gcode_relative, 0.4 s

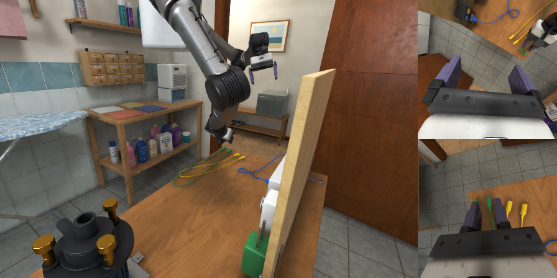R 274 -20 90, 39 67 -64, 86 -51 -1, 28. L 422 -2 394, 19 -33 -92, -94 20 -27, 94. Base. Camera 232 -956 462, -6 93 -37, 100 7 3

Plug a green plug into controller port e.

T1 G91 G1 X1.4 Y8.0 Z-17.8 A-0.5 B-0.2 C0.6 S27.7
